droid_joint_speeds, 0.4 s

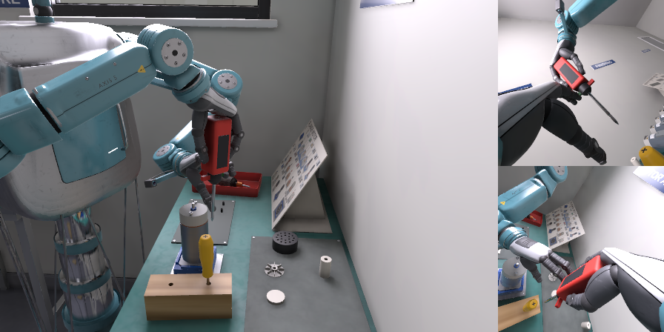R joints 79 23 -60 90 81 -77 -8, 495 -25 382, 0 0 -100, 37 93 0, 36, tips 15 19 124, 24 70 125, 7 71 125. L joints 76 24 -124 113 -46 -88 119, 476 14 280, 82 -31 -47, -45 16 -88, 96, tips 15 12 123, 23 -106 124, 7 -106 126. Torso joints 432. Base. Camera 832 -574 619, -40 83 -38, 90 44 1

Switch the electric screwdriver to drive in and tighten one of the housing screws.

[0.00, 0.00, 0.00, 0.00, 0.00, 0.00, 0.00, 0.78, 0.000, 0.000, 0.000, 0.000, 0.000, 0.000, 0.000, 0.000, 0.000, 0.03, 0.13, -0.02, 0.06, -0.05, 0.05, 0.04, 0.00, 0.000, 0.000, 0.000, 0.000, 0.000, 0.000, 0.000, 0.000, 0.000, 0.000, 0.000, 0.000, 0.000]
